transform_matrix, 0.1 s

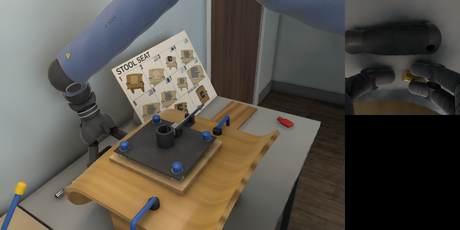R 599 -829 9, -26 24 -94, -83 -56 9, 20, tips 0 -22 159, 15 21 160, -15 20 160. Base. Camera 601 -107 625, -21 -81 -54, -95 29 -7
matrix: 0.499 -0.827 -0.260 0.599 -0.796 -0.555 0.239 -0.829 -0.342 0.088 -0.936 0.009; gripper: 0.020; thumb: 0.000 -0.022 0.159; index: 0.015 0.021 0.160; middle: -0.015 0.020 0.160
base: 0.000 0.000 0.000

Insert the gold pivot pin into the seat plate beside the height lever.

matrix: 0.516 -0.818 -0.255 0.597 -0.789 -0.569 0.229 -0.830 -0.333 0.083 -0.939 0.012; gripper: 0.034; thumb: 0.000 -0.029 0.159; index: 0.015 0.027 0.160; middle: -0.015 0.028 0.160
